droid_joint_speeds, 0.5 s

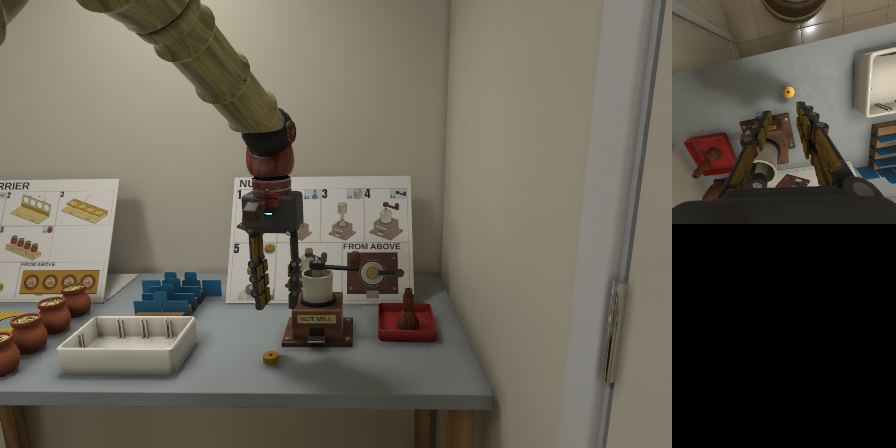R joints 1 18 27 78 0 57 -9, 662 -10 119, 0 0 -100, -13 99 0, 41. Torso joints 115. Camera -50 -372 444, 91 32 -25, 33 -94 -2

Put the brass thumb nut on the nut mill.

[-0.02, -0.01, 0.13, 0.13, 0.00, -0.24, -0.94, 0.69, 0.000]
